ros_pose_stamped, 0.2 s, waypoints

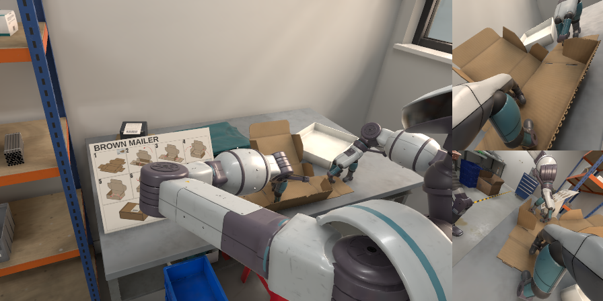R 723 -382 3, 0 12 -99, 1 99 12, 26, tips 25 25 134, 25 89 135, 9 54 93. L 718 -72 2, 1 -2 -100, -86 51 -2, 24, tips 24 -27 133, 25 -89 135, 9 -54 92. Base. Camera -127 542 800, 79 -35 -51, -38 -92 6
right_pose: {position: {x: 0.7232, y: -0.3818, z: 0.0034}, orientation: {x: 0.006, y: 0.998, z: 0.059, w: 0.000}}
right_gripper: {position: 0.0262}
right_thumb: {thumb_x: 0.0247, thumb_y: 0.0251, thumb_z: 0.1344}
right_index: {index_x: 0.0250, index_y: 0.0890, index_z: 0.1350}
right_middle: {middle_x: 0.0088, middle_y: 0.0545, middle_z: 0.0934}
left_pose: {position: {x: 0.7182, y: -0.0725, z: 0.0020}, orientation: {x: -0.494, y: 0.869, z: -0.011, w: 0.002}}
left_gripper: {position: 0.0244}
left_thumb: {thumb_x: 0.0240, thumb_y: -0.0270, thumb_z: 0.1333}
left_index: {index_x: 0.0248, index_y: -0.0894, index_z: 0.1351}
left_middle: {middle_x: 0.0089, middle_y: -0.0542, middle_z: 0.0924}
base: {forward: 0.0000, left: 0.0000, turn_left: 0.000}

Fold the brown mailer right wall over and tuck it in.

right_pose: {position: {x: 0.7249, y: -0.3842, z: -0.0002}, orientation: {x: 0.006, y: 0.998, z: 0.063, w: -0.002}}
right_gripper: {position: 0.0246}
right_thumb: {thumb_x: 0.0244, thumb_y: 0.0265, thumb_z: 0.1338}
right_index: {index_x: 0.0249, index_y: 0.0885, index_z: 0.1352}
right_middle: {middle_x: 0.0088, middle_y: 0.0545, middle_z: 0.0928}
left_pose: {position: {x: 0.7166, y: -0.0722, z: -0.0156}, orientation: {x: -0.493, y: 0.870, z: 0.003, w: -0.002}}
left_gripper: {position: 0.0284}
left_thumb: {thumb_x: 0.0259, thumb_y: -0.0271, thumb_z: 0.1343}
left_index: {index_x: 0.0229, index_y: -0.0975, index_z: 0.1408}
left_middle: {middle_x: 0.0089, middle_y: -0.0542, middle_z: 0.0925}
base: {forward: 0.0001, left: 0.0000, turn_left: 0.000}
